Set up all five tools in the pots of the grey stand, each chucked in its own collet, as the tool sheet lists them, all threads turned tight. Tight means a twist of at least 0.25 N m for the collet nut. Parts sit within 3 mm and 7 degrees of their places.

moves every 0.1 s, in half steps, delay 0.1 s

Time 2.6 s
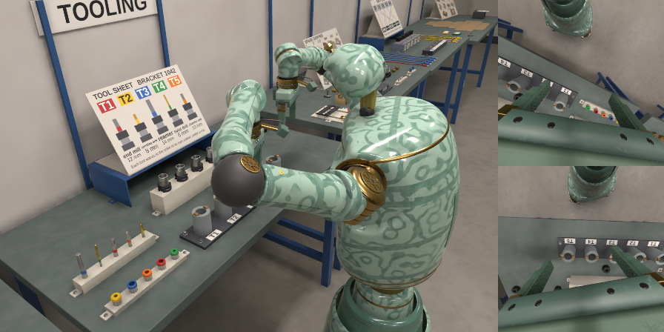C529 R527632556501600500464500407110e566595614 L494631469500600500464499407110e491588398

hold
R502492500 L502492500e510482495
R504476498e510472495 L504478500e522458495
R504460498500500502500e516454493 L506460498500500502500e526444494
R504452498e517446491 L504452498e526438496
R502454500e515448491 L500454500e524440499
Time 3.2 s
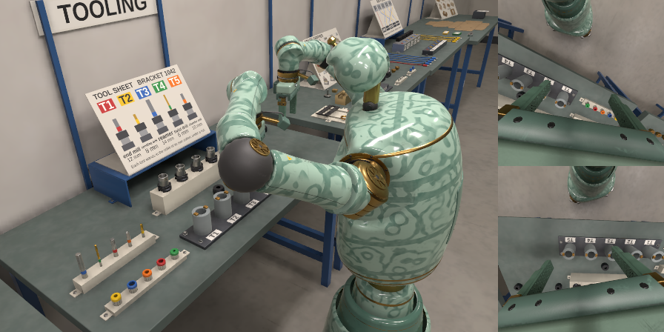C529 R527624556500600500464500407110e569586612 L495623469499600500464499407110e497577397

R498462502e512456491 L498462502e518448499
R498476502e508464496 L498476502e512456499
R498492500500500498500e504480498 L498492500500500498500e506476500
Le502494500
hold
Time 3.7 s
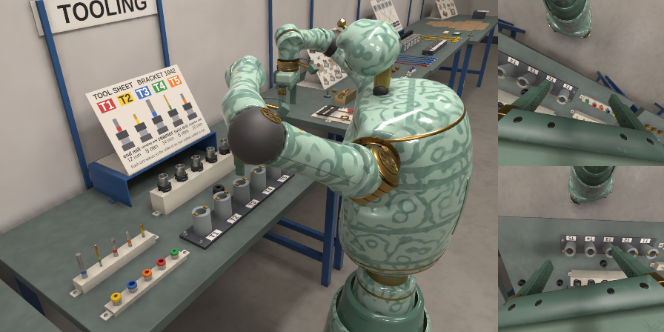C529 R527619556501600500464500407110e571578611 L495618469500600499465499406110e500568398

hold
hold
hold
B503500496
B507499491
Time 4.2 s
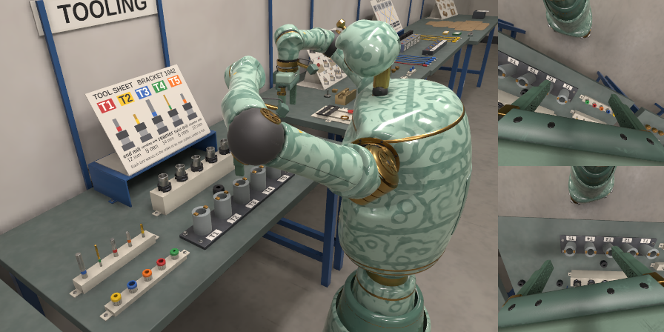C529 R527618557501600500463500407110e571578611 L494618470500600499464499407110e499568398

B511498486
B515498481
B519498476
B521497473
B523497471
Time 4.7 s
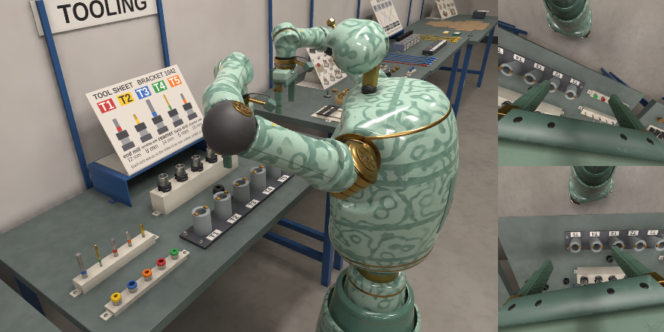C529 R525618567501600500456500410110e574578617 L485618483500600499457499410110e485568411

B525497468
B524497468
B524497469
B523497471
B521497473
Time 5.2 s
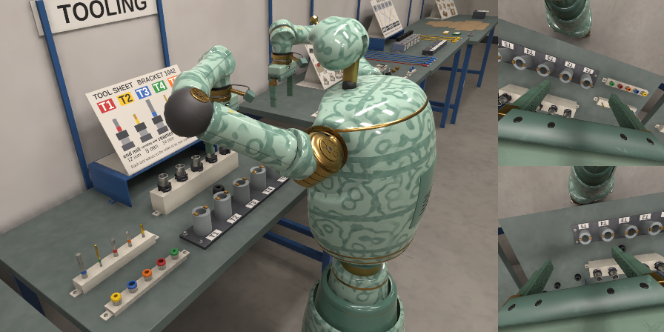C529 R524618580501600499447500415110e578578624 L476618501500600499447499415110e469568427

B518497477
B515498481
B511499486
B507499491
hold
